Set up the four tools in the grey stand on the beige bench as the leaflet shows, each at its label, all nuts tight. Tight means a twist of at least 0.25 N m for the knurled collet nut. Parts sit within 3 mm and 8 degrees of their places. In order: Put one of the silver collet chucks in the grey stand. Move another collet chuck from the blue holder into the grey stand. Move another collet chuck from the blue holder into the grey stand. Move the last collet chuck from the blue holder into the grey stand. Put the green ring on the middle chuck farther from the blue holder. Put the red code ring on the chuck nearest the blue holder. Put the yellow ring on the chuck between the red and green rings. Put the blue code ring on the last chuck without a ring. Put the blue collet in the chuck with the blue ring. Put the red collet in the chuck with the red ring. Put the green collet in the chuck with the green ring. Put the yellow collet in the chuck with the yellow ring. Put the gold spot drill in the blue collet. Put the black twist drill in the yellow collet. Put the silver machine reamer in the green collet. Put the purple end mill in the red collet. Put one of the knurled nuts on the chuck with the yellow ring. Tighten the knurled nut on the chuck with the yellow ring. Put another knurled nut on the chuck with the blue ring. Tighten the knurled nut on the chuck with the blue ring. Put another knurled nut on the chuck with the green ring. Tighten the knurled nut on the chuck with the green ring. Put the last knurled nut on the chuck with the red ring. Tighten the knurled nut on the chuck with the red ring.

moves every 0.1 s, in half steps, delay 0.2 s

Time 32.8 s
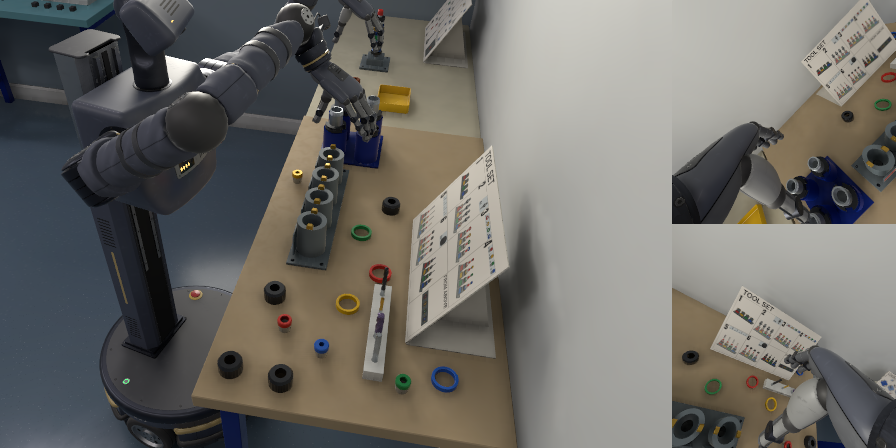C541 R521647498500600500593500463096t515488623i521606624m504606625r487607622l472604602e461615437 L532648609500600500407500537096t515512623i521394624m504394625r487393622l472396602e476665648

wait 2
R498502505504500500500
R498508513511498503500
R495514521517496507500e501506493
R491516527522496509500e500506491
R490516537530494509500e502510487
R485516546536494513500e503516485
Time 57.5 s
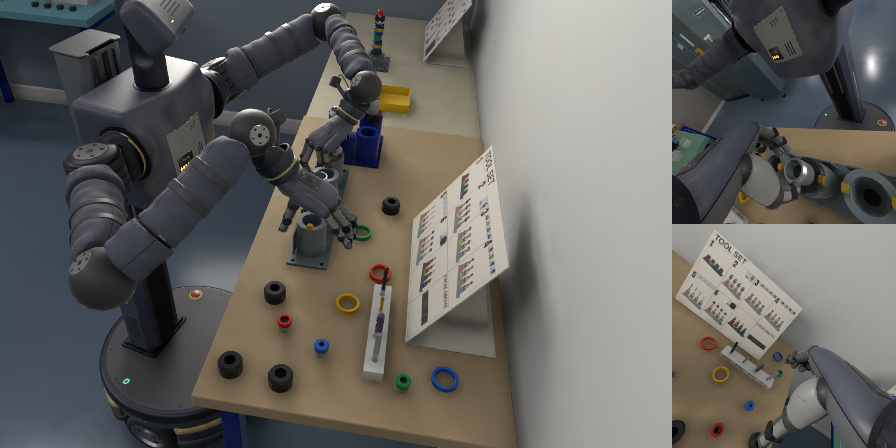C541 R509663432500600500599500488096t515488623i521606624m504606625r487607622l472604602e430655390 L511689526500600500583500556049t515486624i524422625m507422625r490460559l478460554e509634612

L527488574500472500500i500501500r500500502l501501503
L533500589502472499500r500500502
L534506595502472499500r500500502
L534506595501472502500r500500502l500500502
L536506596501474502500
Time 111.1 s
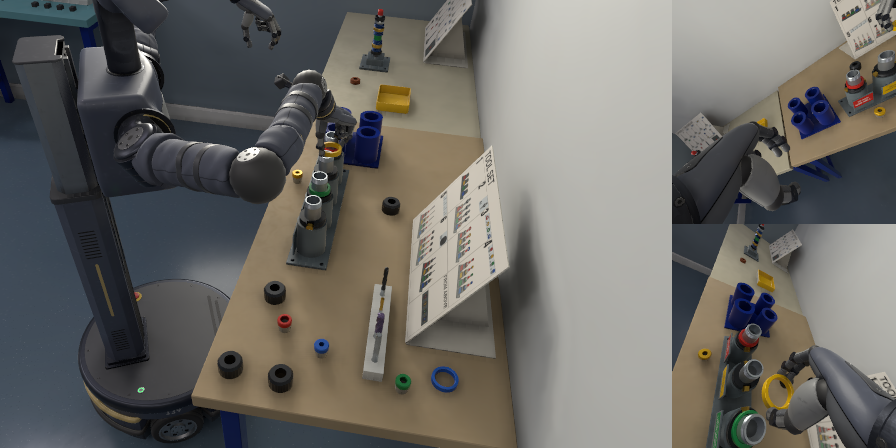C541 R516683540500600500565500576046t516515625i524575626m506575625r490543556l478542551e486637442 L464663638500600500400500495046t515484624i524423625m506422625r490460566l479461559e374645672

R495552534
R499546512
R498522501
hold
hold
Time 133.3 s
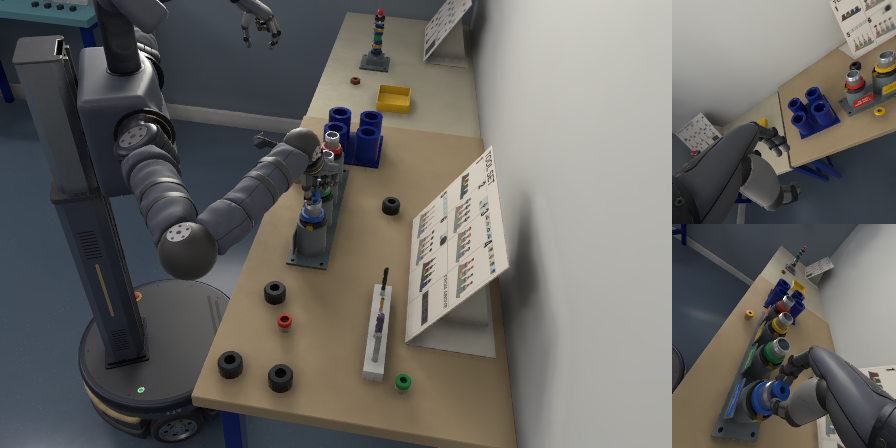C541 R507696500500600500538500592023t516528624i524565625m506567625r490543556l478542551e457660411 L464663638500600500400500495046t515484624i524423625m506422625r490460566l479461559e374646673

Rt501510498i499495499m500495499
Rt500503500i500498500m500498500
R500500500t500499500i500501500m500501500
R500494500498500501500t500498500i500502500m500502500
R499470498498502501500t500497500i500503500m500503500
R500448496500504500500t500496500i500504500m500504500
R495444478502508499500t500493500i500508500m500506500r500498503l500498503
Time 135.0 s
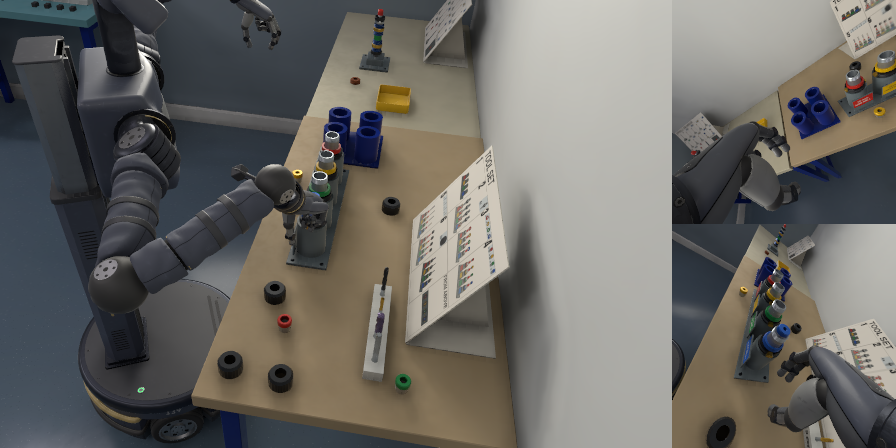C541 R500701465500600500556500583042t515518625i524575626m506575625r490540565l478540558e422676404 L464663638500600500400500495046t515484624i524423625m506422625r490460566l479461559e374646673

R484554418498512501500l501499501e438526510
R484554418500512500500e446522512
R484554422500510500500e450520512
R489554445498508501500
R495548469498506501500
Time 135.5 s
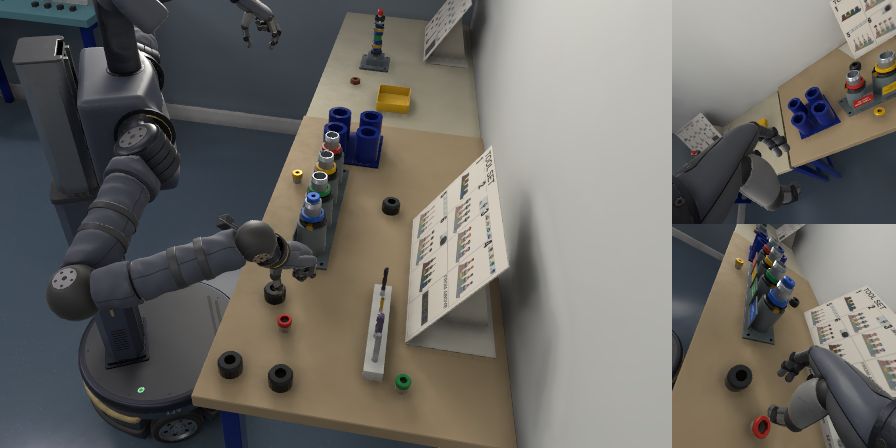C541 R495718441500600501565499576042t515518625i524575626m506575625r490540566l479539560e405683407 L464663638500600500400500495046t515484624i524423625m506422625r490460566l479461559e374646673

R498530488
hold
hold
hold
R499510498
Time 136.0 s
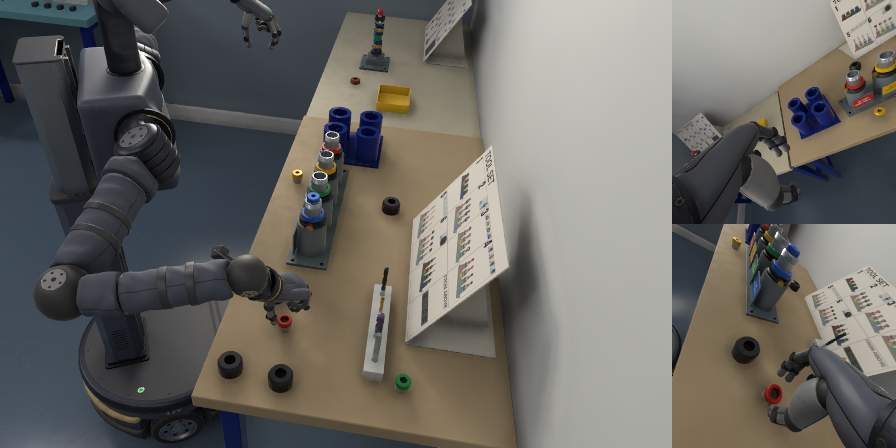C541 R494725436500600500567500574042t515518625i524575626m506575625r490540566l479539560e403683408 L464663638500600500400500495046t515484624i524423625m506422625r490460566l479461559e374646673

R499522498
R499526498
R502524499
R500514500
R500504500
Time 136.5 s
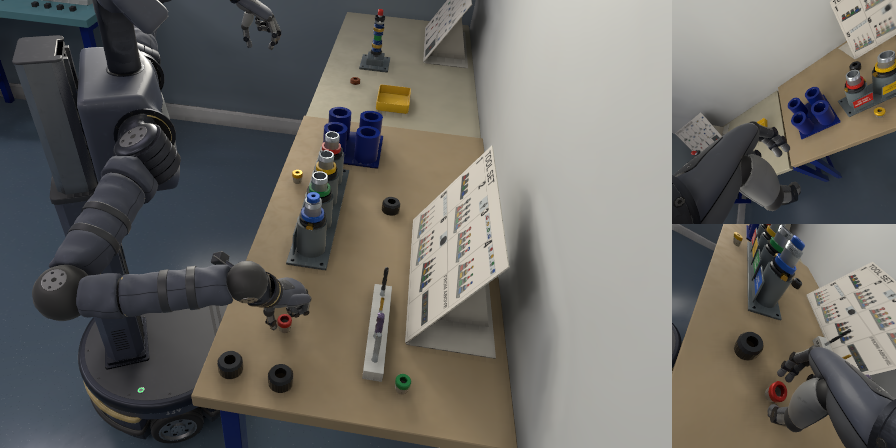C541 R494730436499600500567500574042t515518625i524575626m506575625r490540566l479539560e402684408 L464663638500600500400500495046t515484624i524423625m506422625r490460566l479461559e374646673

R500500500
hold
Rt500505500i500495500m500495500
Rt500506500i500494500
Rt500506500i500494500m500495500
Rt500505500i500494500m500495500
Rt500505500i500494500m500495500
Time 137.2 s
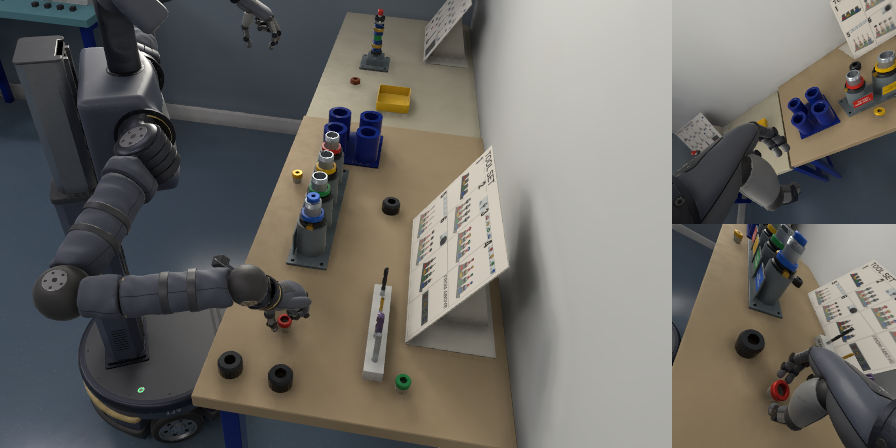C541 R494730436500600500567500574033t515523625i524571626m506571625r490540566l479539560e402684408 L464663638500600500400500495046t515484624i524423625m506422625r490460566l479461559e374646673

Rt499505500i500494500m500495500
Rt500501499i499498499m500499499
Rt500506498i499496499m500498499l500500499
Rt501512497i499495498m500496498r500500497l500500497
Rt501515496i499493498m500494498l501500497
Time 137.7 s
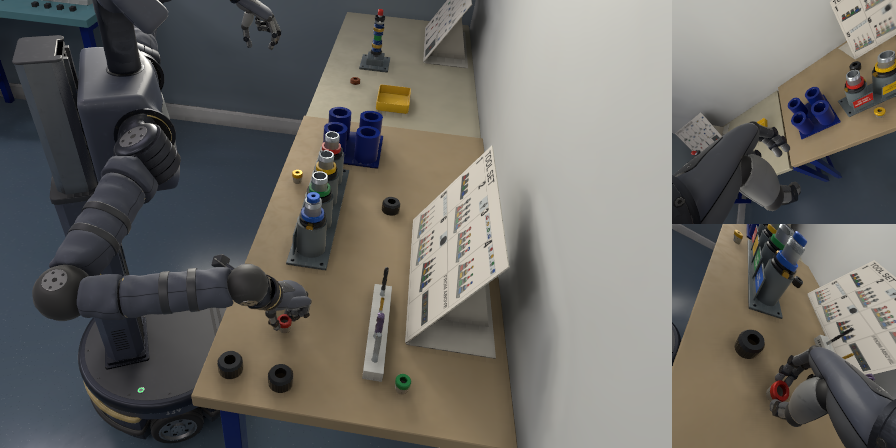C541 R494730436500600500567500574026t515525625i524566626m506567625r490540566l479539560e402684408 L464663638500600500400500495046t515484624i524423625m506422625r490460566l479461559e374646673

Rr500500497
R500496500t502513497r500500497l501501497
R500488500i499493498e498504501
R500468500t501509498i499495499m500495499r500500497l500500498e500504500
R500446500t501509498r500500497l500500498e504498498
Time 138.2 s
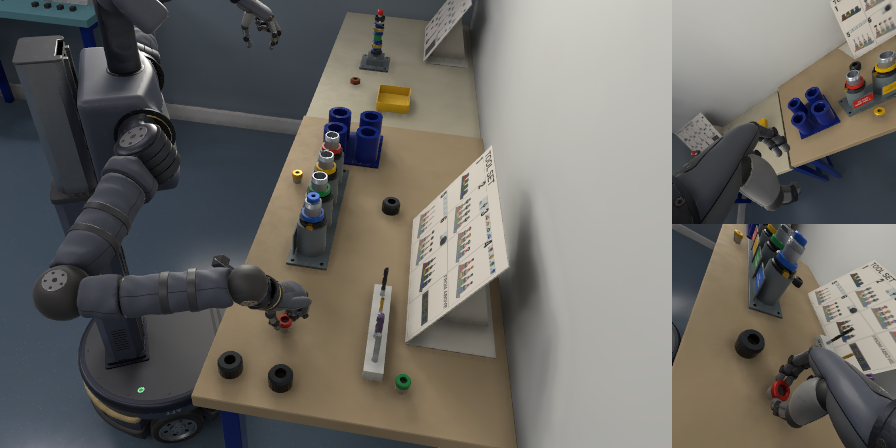C541 R494729436500600500567500574024t515527624i524566625m506567625r490540561l479540555e402684408 L464663638500600500400500495046t515484624i524423625m506422625r490460566l479461559e374646673

R501426502t501510498l500500498e509490495
R502414504t501511497i499493498r500501497l500501498e512488494
R502410508500500500500t502513497m500494497e519486493
R503412514l500501499e525486492
R503416523i499493498r499501499l500501499e534484491
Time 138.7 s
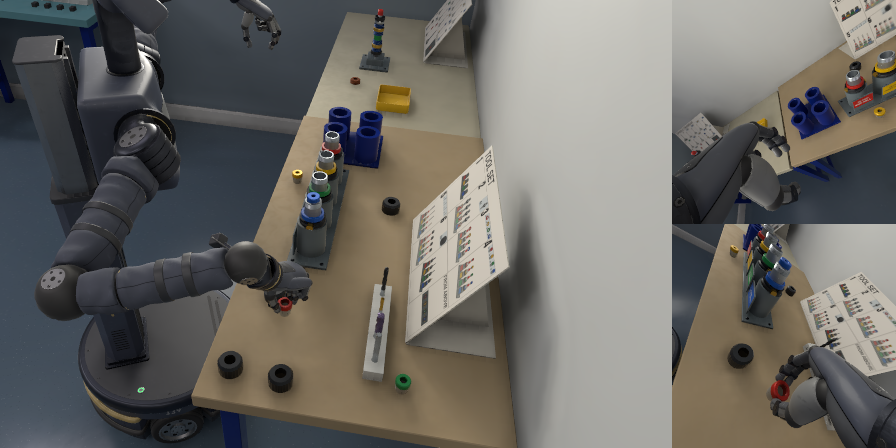C541 R494712436500600500567500574024t515527624i524566626m506566626r490541558l479540552e405682407 L464663638500600500400500495046t515484624i524423625m506422625r490460566l479461559e374646673

R505418536e540482490
R509426547r499502499l500501499e545480490
R511434560e554478492
R514444574
R516454587
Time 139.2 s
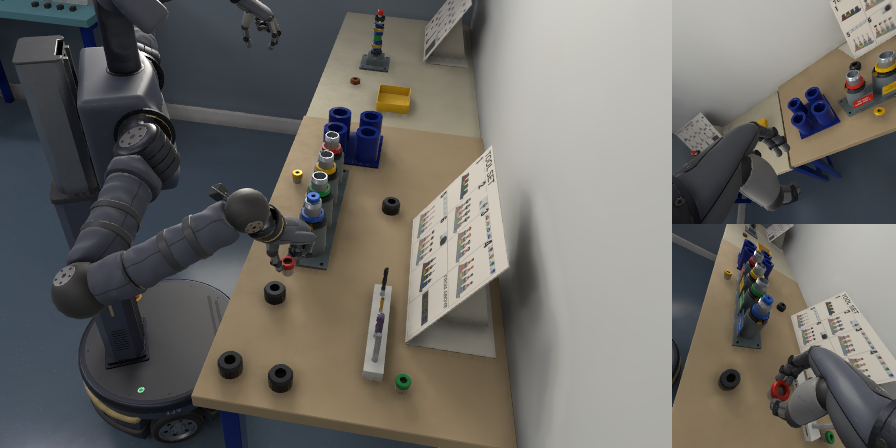C541 R496690446500600500567500574024t516527624i524565625m506566625r490542556l478542551e417677404 L464663638500600500400500495046t515484624i524423625m506422625r490460566l479461559e374646673

R517468597
R518480603
R517488606
R517494606
R518496603
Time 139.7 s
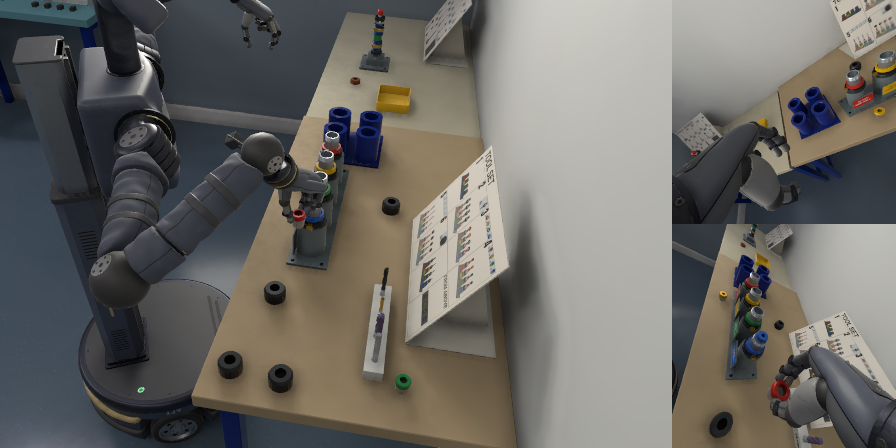C541 R501680471500600500567500574024t516527624i524565625m506566625r490543556l478542551e437667405 L464663638500600500400500495046t515484624i524423625m506422625r490460566l479461559e374646673

R518494603
R517494606
R517496606e591458550
R519496605
R519494605
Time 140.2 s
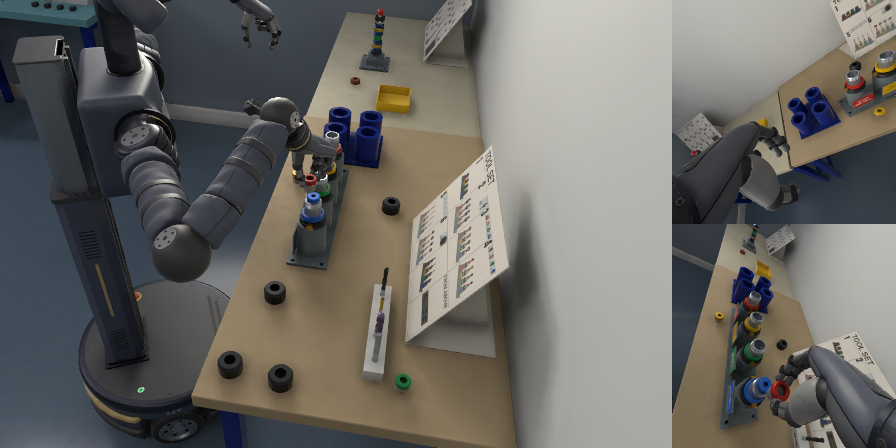C541 R505679501500600500567501574024t516527624i524565625m506566625r490543556l478542551e462657415 L464663637500600500400500495046t515484624i524423625m506422625r490460566l479461559e374646673

R517496606
R518494603
R518494603
R517494606e560468590
R517496606e552470592
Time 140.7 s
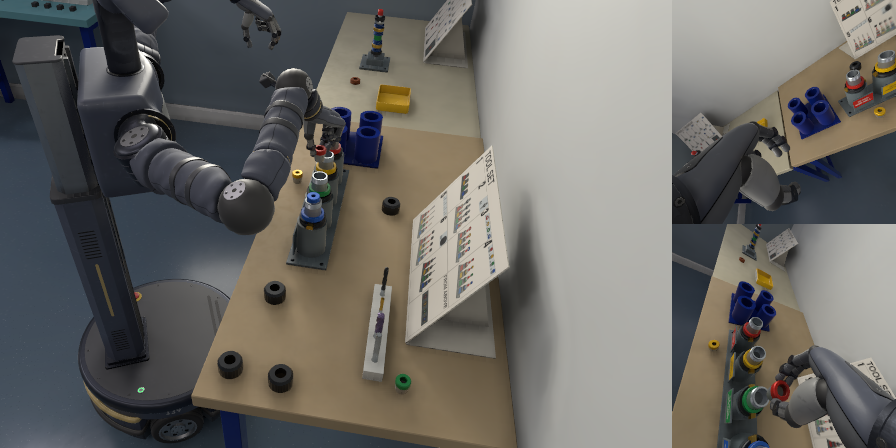C541 R511678529499600500567501574024t516527624i524565625m506566625r490543556l478542551e485647436 L464663638500600500400500495046t515484624i524423625m506422625r490460566l479461559e374646673

R516494604e545474596
R518494603e538480600
R519498603e532486601
R518516595e525496591
R514536579
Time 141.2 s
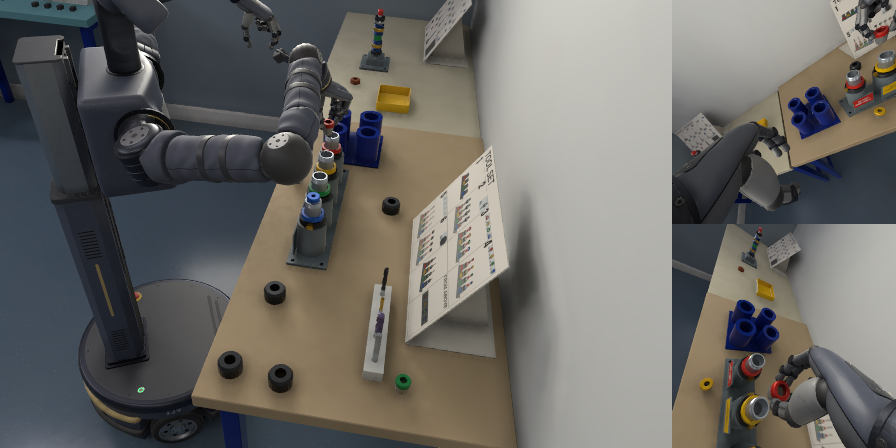C541 R516677559499600500567501574024t516527624i524565625m506566625r490543556l478542551e497641463 L464664638500600500400500495046t515484624i524423625m506422625r490460566l479461559e374646673

R508552550
R505556522
R502538504
hold
hold
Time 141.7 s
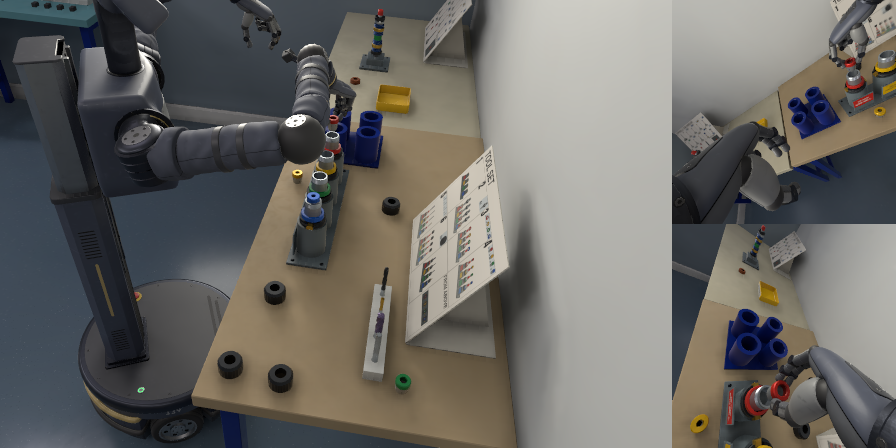C541 R518689574500600499567501574024t516527624i524565625m506566625r490543556l478542551e501645475 L464663638500600500400500495046t515484624i524423625m506422625r490460566l479461559e374646673

hold
R502504499501500502500
R502510499
R501514497499500503500
R499516498
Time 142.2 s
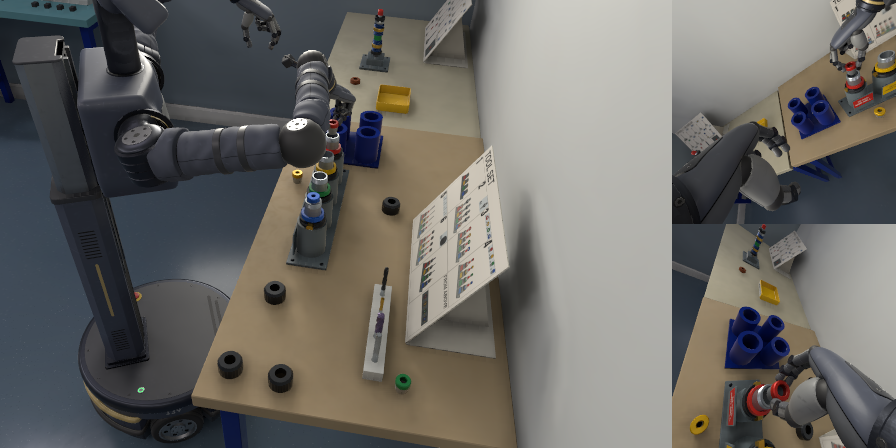C541 R518690574499600500567500574024t516527624i524565625m506566625r490543556l478542551e501646474 L464663638500600500400500495046t515484624i524423625m506422625r490460566l479461559e374646673

R500516500
R500518500
R499518498
R499514498
R500508500
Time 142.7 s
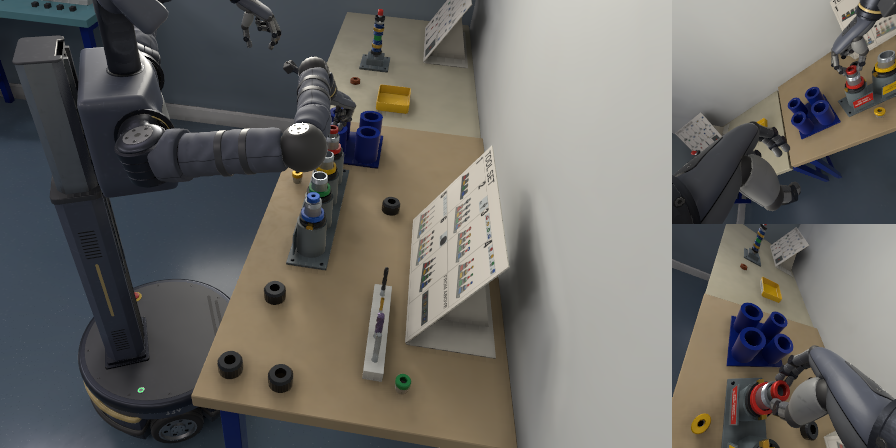C541 R518695574498600500567501574024t516527624i524565625m506566625r490543556l478542551e501649474 L464663638500600500400500495046t515484624i524423625m506422625r490460566l479461559e374646673

hold
Rt501514496m499496499
hold
Rt500511498i499495499m500497500
Rt500503500i500498500m500499500
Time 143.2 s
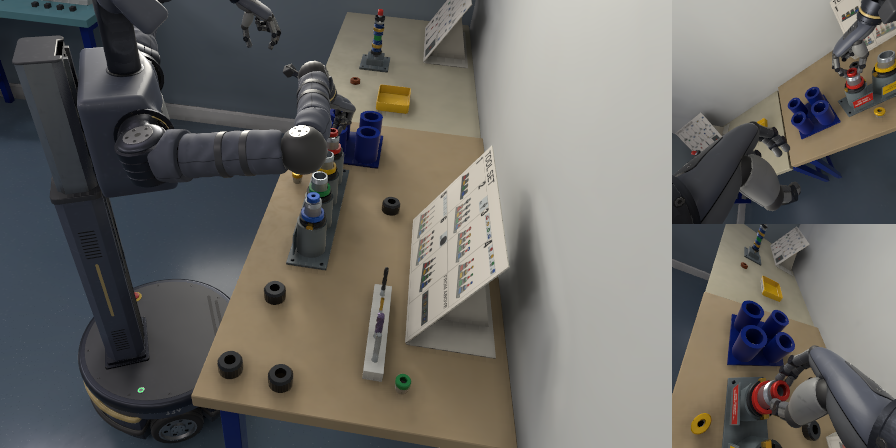C541 R518696574499600500567501574023t516527624i524565625m506566624r490543556l478542551e501649474 L464663638500600500400500495046t515484624i524423625m506422625r490460566l479461559e374646673

R500500500t500499500i500501500m501501500
R500500500t500498500i500502500m500502500
R501494497t500497500i500504500m500504500e498490501
R501472493501502497500t500497500i500505500m500505501e495478494
R501452481t500494500i500508500m500508501r500498504l500498504
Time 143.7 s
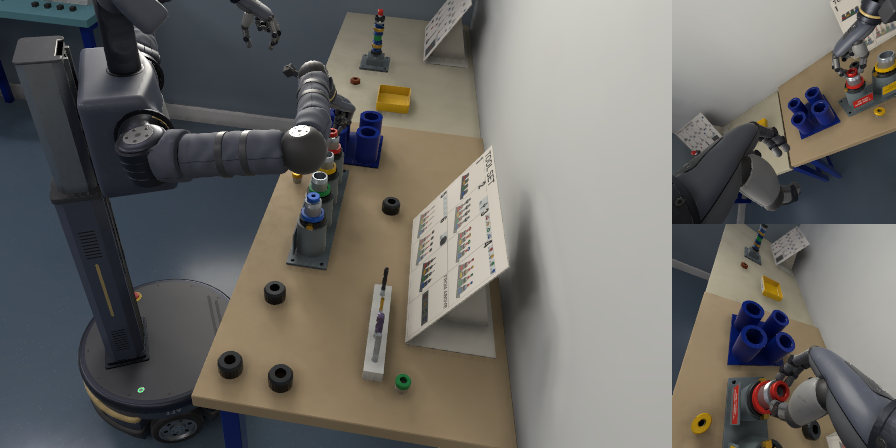C541 R518696574498600500567501574028t515524625i524567626m506567624r490543556l478542551e501648474 L464663638500600500400500495046t515484624i524423625m506422625r490460566l479461559e374646673

R509464448499504498500m500505501r500499504l500499503
R518486417499506498500r500498507l501498506
R523502400500506500500m500501500l501500503
R523506396501506502500r500500504l500500503e471514409
R523508396r500500502l500500502e464514408
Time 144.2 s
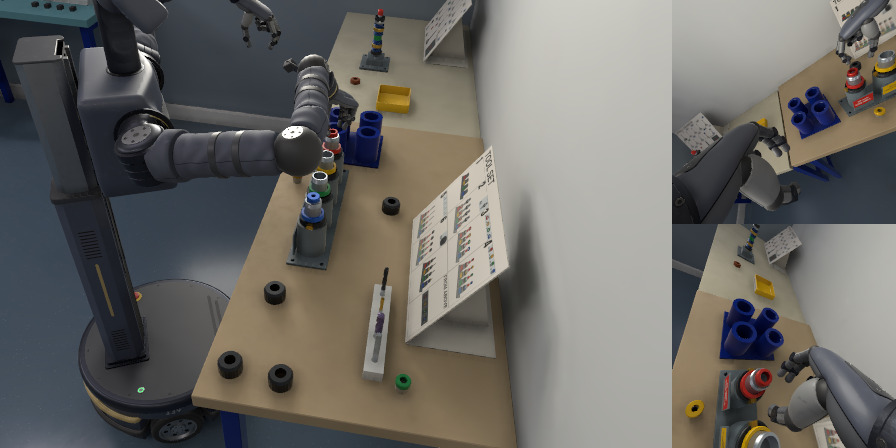C541 R521689560501600500570500572041t515518625i524575626m506574625r490541562l478540556e497647459 L464663638500600500400500495046t515484624i524423625m506422625r490460566l479461559e374646673

R521508397498504501500r500500502e459516413
R521510397498506501500e455520418
R523510396500506500500r500500501l501500501e450522422
R523508396500506500500e447520428
R521508397498506501500
